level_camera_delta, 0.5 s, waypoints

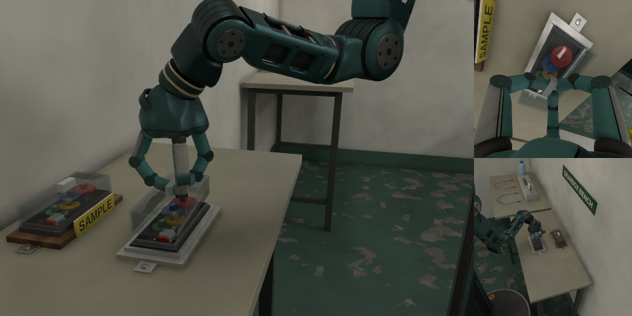R -87 248 578, 1 100 1, 97 0 -23, 13, tips 0 -18 136, 12 7 135, -12 7 135. Base. Camera 315, 0 32 95, 100 -1 0

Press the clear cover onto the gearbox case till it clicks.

R500506501500500500487t500507497i495497496m505497495 B500500500
